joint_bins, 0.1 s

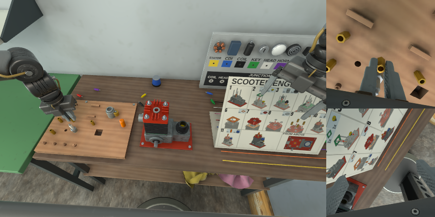R joints 140 46 -131 125 -70 25 -150, 429 -340 266, 0 0 -100, -76 -65 0, 110. L joints 101 55 -124 101 -64 1 -31, 483 433 48, 0 0 -100, 25 -97 0, 12. Torso joints 743. Base. Camera 125 4 607, 61 3 -79, 5 -100 0

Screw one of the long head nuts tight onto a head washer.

128 128 128 128 128 128 128 255 130 124 133 135 123 128 154 0 128 128 128 128
